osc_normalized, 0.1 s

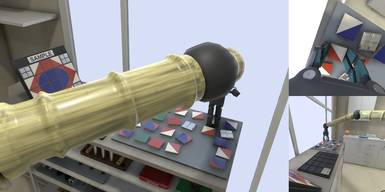R 806 -757 29, 0 0 -100, -99 13 0, 57. Camera -93 -598 630, 86 13 -50, 15 -99 1

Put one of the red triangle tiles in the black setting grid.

[0.001, -0.001, -0.002, 0.000, 0.000, 0.000, -0.01]
